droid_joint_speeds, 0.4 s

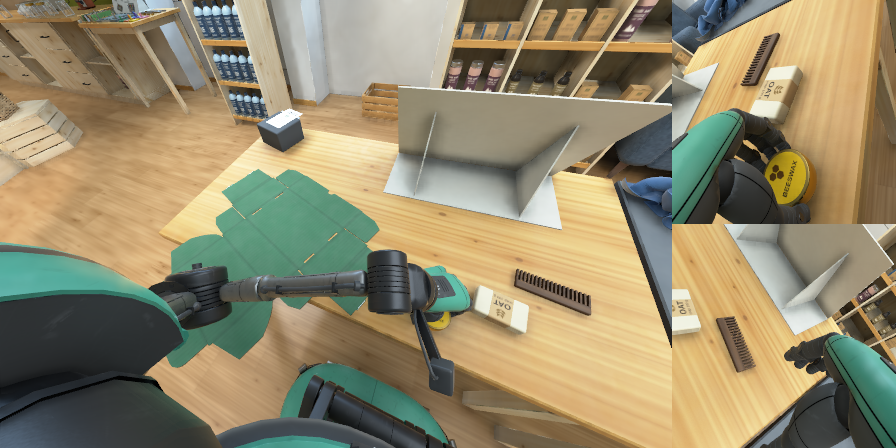R joints 64 121 -59 131 117 -39 -25, 387 -370 164, 1 0 -100, 86 50 0, 96, tips 15 -12 123, 21 106 124, 4 106 125, -13 107 122, -28 104 102. L joints 37 29 -62 131 23 -78 23, 342 -52 16, 0 0 -100, -62 79 0, 53, tips 15 -13 124, 21 -81 125, 4 -80 125, -13 -73 121, -28 -74 109. Torso joints 159. Base. Head 24 40. Camera 176 34 471, 53 31 -79, 39 -92 -9

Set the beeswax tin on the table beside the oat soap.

[0.00, 0.00, 0.00, 0.00, 0.00, 0.00, 0.00, 0.00, 0.000, 0.000, 0.000, 0.000, 0.000, 0.000, 0.000, 0.000, 0.000, 0.000, 0.000, 0.000, 0.000, 0.000, 0.000, 0.00, 0.00, 0.00, 0.00, 0.00, 0.00, 0.00, 0.33, 0.000, 0.022, 0.000, 0.000, -0.020, 0.000, 0.000, -0.020, -0.001, 0.000, -0.031, 0.000, 0.001, -0.024, 0.000, 0.000, 0.000, 0.000, 0.000, 0.00, 0.00]
